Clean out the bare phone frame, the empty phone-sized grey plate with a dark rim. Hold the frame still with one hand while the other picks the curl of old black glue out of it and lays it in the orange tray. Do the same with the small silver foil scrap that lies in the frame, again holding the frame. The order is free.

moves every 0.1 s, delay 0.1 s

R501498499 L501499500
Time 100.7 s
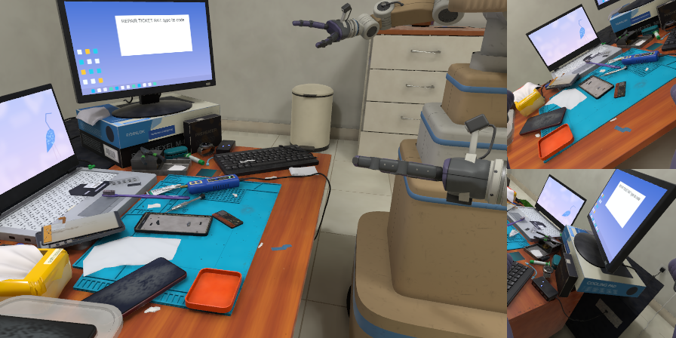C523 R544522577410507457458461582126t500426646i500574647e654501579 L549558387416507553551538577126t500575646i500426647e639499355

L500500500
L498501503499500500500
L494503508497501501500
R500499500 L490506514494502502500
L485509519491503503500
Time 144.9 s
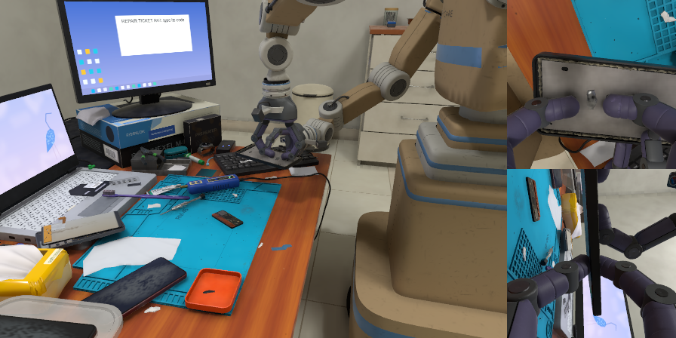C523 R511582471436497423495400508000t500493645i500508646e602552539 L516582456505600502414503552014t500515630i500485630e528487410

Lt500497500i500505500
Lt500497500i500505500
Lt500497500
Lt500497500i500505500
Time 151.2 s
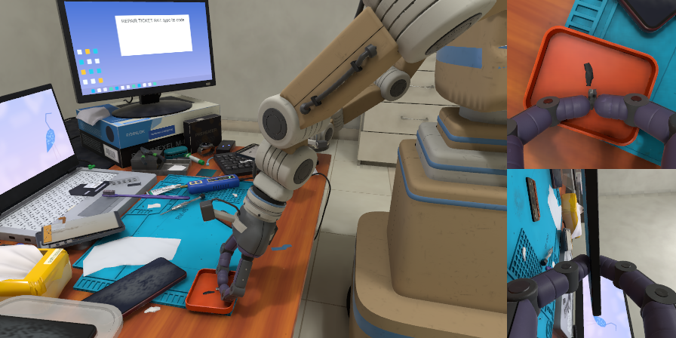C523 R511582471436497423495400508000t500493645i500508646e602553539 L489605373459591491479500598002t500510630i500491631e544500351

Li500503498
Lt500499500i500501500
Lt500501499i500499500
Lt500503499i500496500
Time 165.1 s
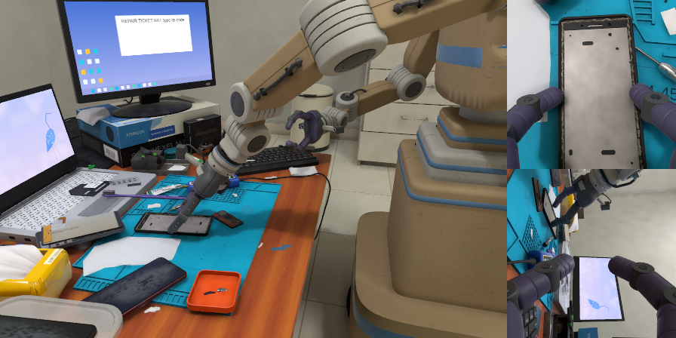C523 R525578489437496423495400509028t500478646i500522646e620556554 L463601421439579504508501600068t500546647i500462648e531509382

R501498500 Li500482498
Lt500505500i500494499
Lt500499500
hold
hold
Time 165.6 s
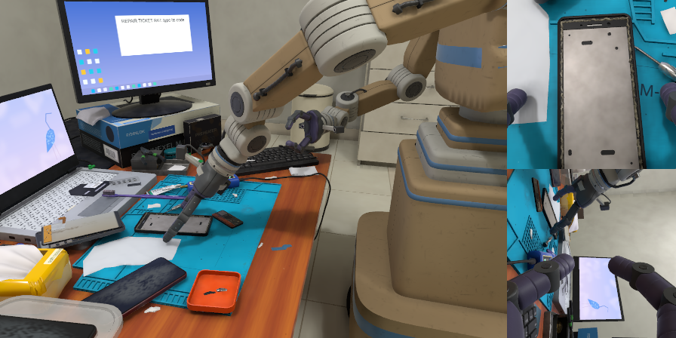C523 R525578489436496423495400509028t500477646i500522646e621556554 L463601422439579504508501600111t500565646i500437647e531509383

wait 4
L501494500
L501485500
L505475500
L512469499
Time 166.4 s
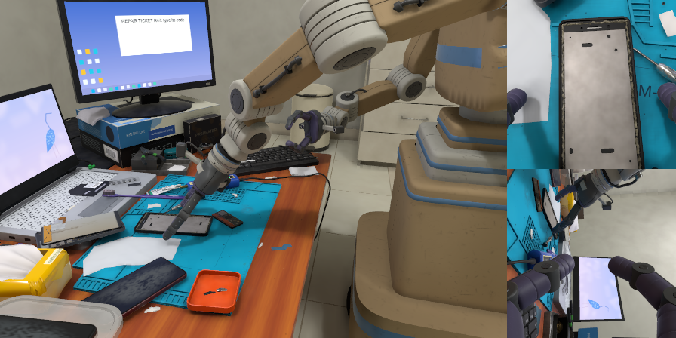C523 R525578489436496423495400509028t500478646i500522646e621556554 L463599422439579504508501600110t500564646i500437647e531507382

L518467498
L522468498
L523472498
L520477499
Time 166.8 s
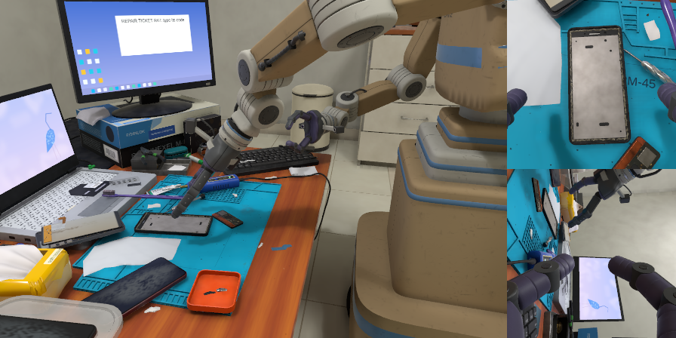C523 R525578489437496423495400509028t500477646i500522646e621556554 L470586421439579505508501600110t500564646i500437647e531499374

L514484499
hold
L502497500
hold
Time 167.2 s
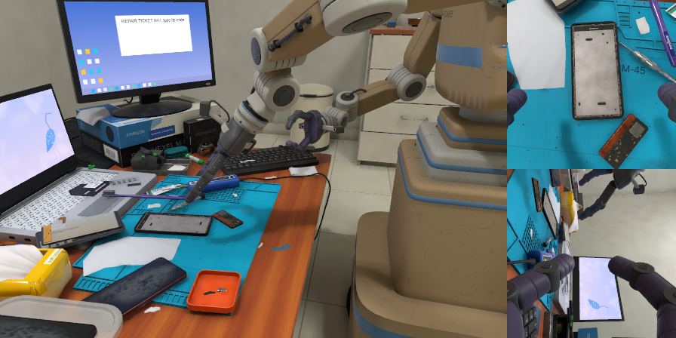C523 R525578489437496423495400509028t500477646i500522646e620556554 L476580421439579505508501600110t500564646i500437647e532496370

hold
hold
hold
hold
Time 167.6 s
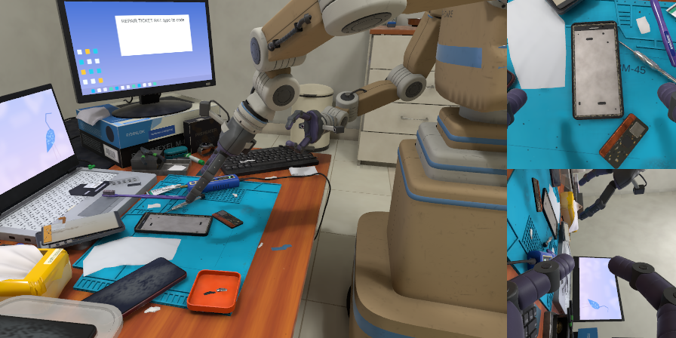C523 R525578489437496423495400509028t500477646i500522646e620556554 L476580421439579504508501600110t500564646i500437647e532496371

hold
hold
hold
hold
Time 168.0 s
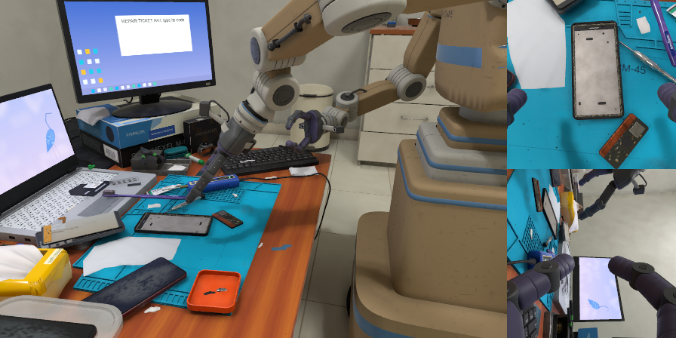C523 R525578489437496423495400509028t500477646i500522646e620556554 L476580421439579504508501600110t500564646i500437647e532496371

done
